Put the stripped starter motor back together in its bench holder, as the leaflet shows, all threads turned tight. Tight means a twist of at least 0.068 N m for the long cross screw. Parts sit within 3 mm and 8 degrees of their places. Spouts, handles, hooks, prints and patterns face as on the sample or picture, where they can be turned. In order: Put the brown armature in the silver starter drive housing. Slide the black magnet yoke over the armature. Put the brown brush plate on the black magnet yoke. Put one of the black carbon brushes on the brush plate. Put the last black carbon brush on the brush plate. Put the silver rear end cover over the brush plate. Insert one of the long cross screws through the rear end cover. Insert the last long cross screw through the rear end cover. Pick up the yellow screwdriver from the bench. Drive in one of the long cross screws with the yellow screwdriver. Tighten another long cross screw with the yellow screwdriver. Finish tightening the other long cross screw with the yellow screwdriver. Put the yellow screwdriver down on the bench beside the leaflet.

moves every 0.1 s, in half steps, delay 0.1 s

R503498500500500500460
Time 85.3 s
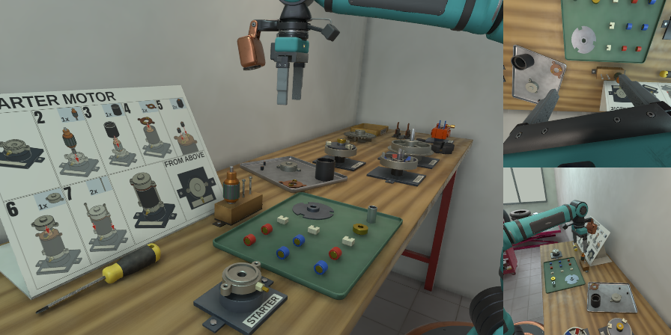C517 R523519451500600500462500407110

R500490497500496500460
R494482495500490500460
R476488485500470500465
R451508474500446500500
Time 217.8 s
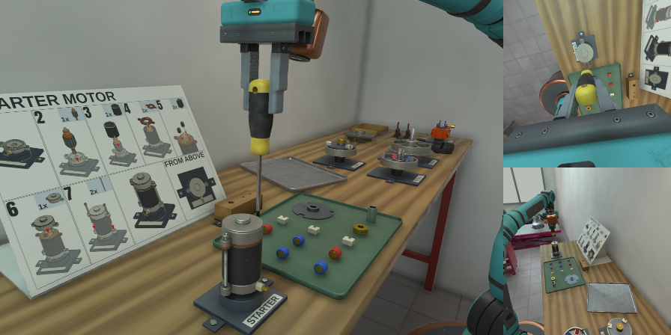C517 R504513369500600500427500569030

R502488501498528499500
R503488503500456500500
R503492503500404500500
R503494503500372500500
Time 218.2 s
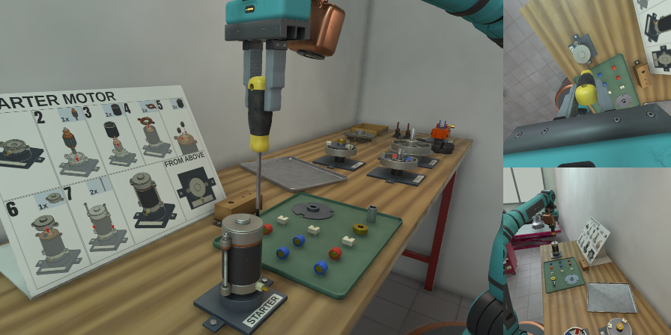C517 R504512369500600500435500576030

R500496503500362500500
R499496502500358500500
R499496502500358503500
R500496500500356503500
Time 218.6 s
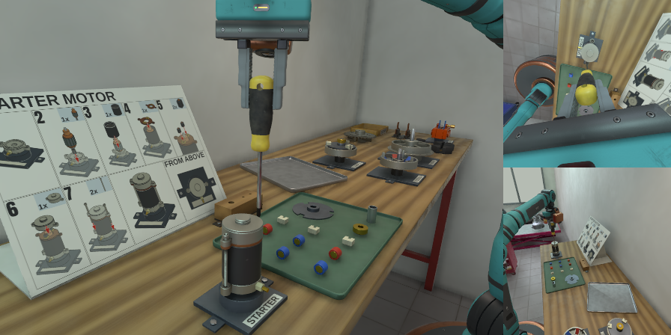C517 R504512370501600500400500509030

R502498501499362502500
R502502501500396500500
R502508501500446500500
R504508501500516500500
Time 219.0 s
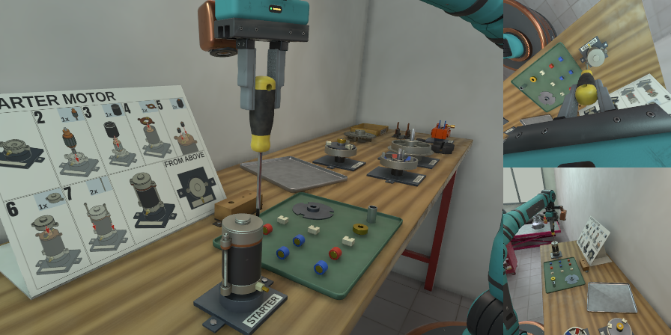C517 R503512370500600500418500443030

R506504502500578500500
R506500502500618500500
R504500501500636500500
R504500501500642500500
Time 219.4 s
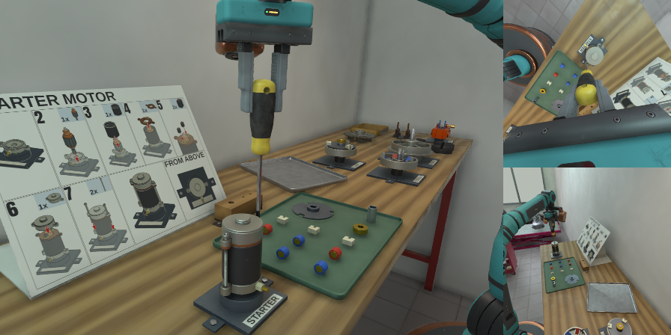C517 R504513370500600500402500479030

R504500501500646500500
R506500500500646500500
R506500500500646500500
R504498498500622500500
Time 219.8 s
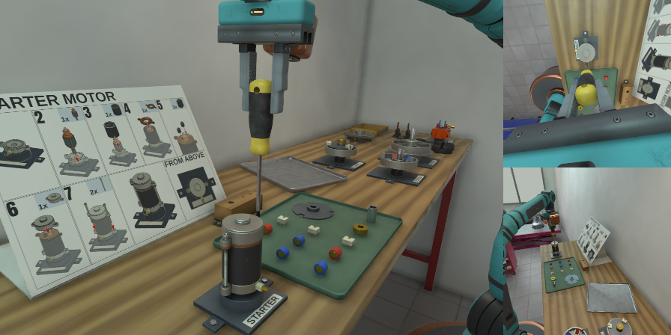C517 R504513370500600500417500556030

R503492500500578500500
R502482501500512500500
R503472503500444500500
R503468503500392500500
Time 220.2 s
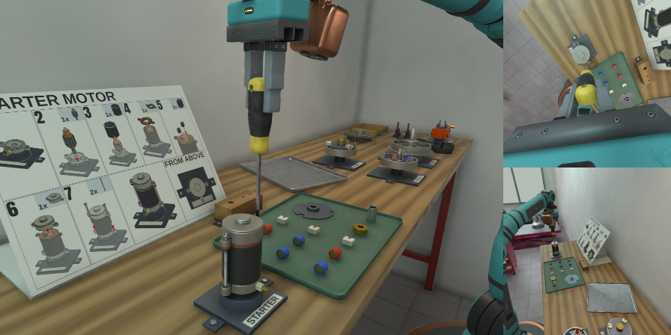C517 R504512369500600500443500582030

R500470500500366500500
R496476499500356500500
R494480495500354500500
R491484489500354500500
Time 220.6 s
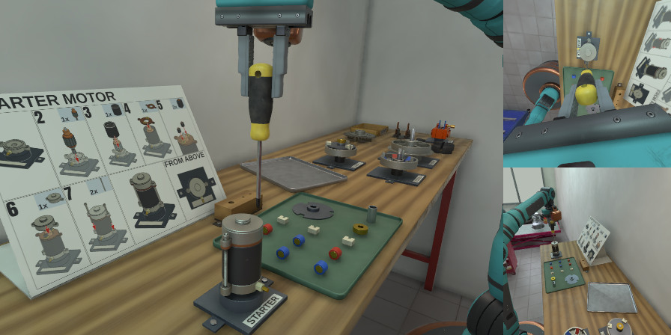C517 R504508369500600500403500523030

R488490484499352502500
R486494480499352502500
R484494478499352502500
R484494476499354502500
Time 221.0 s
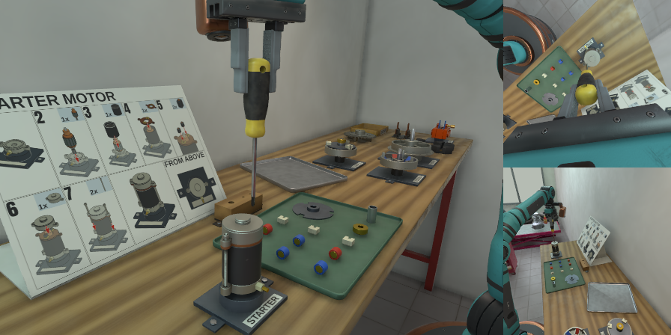C517 R501507366500600500417500444030

R481496473500354500500
R481496473500352500500
R482496471500352500500
R484496473499352502500
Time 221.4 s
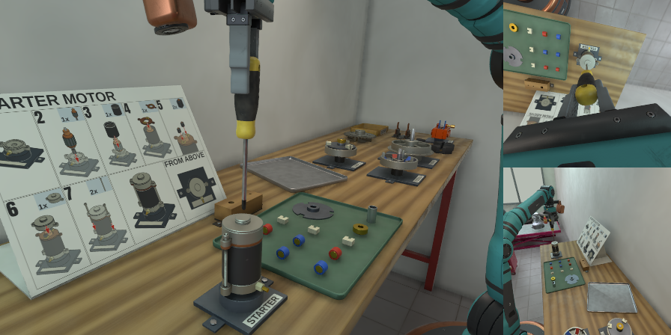C517 R498506362500600501486501401030

R484496473499354502500
R487496475500354500500
R490496478500352500500
R492496482500352500500
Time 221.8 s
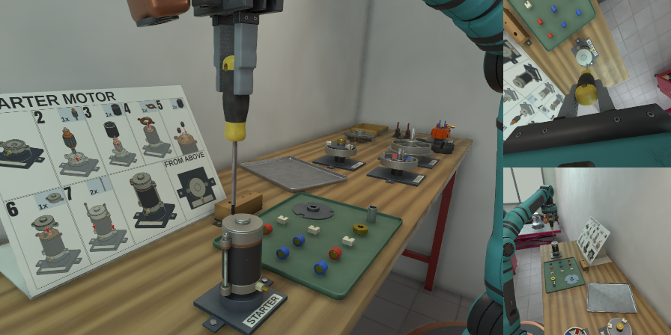C517 R495506357500600500564501423030

R493500486500352500500
R496506489500352500500
R500510494500352500500
R503516497500354500500
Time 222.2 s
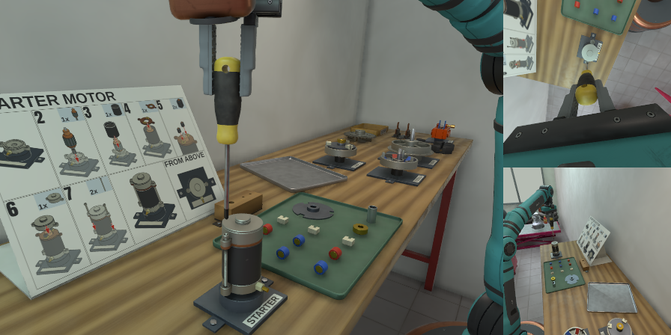C517 R493507355499600500600501496030

R504522501501354498500
R504522501501378498500
R504514501500422500500
hold
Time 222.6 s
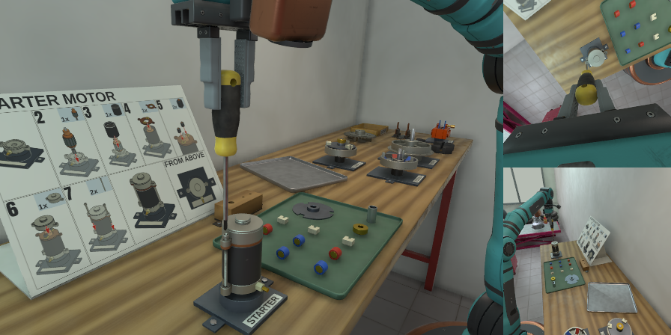C517 R493511355500600500575500566030

R503498503500488500500
hold
hold
hold
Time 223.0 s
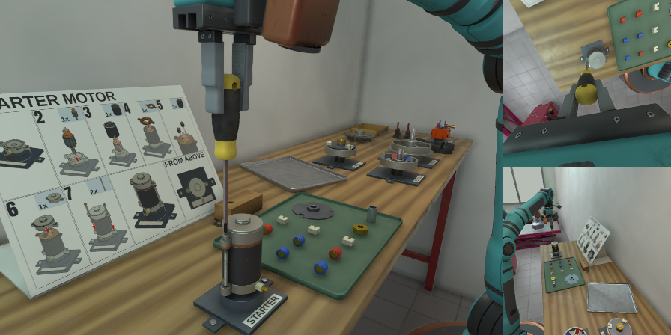C517 R493511355500600500568500573030

R504502501
R504508501500506500500
R503508500500544500500
R501504498500588500500
R500500500500622500500
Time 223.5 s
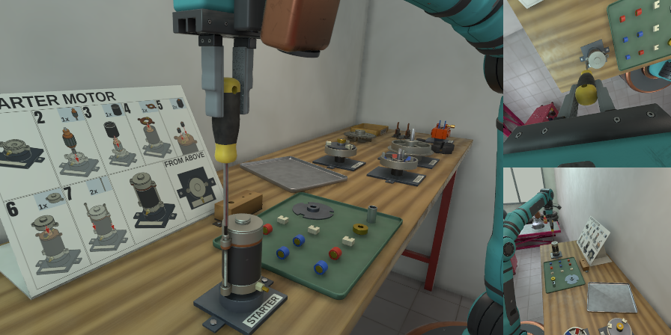C517 R494512355500600500572500569030

R500500500500636500500
R499500502500640500500
R500500503500642500500
R500500503500644500500
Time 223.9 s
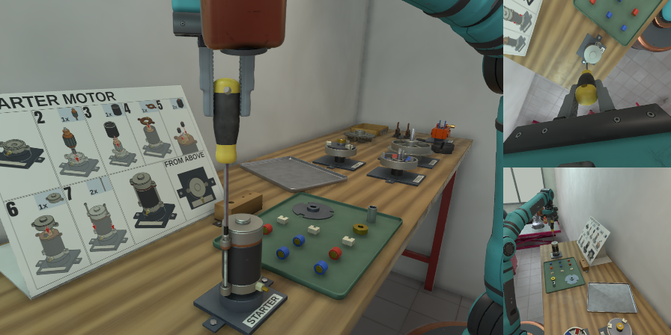C517 R493512354500600500600500505030

R500500503500644500500
R500500503502644501500
R502500504502644501500
R502500504502644501500
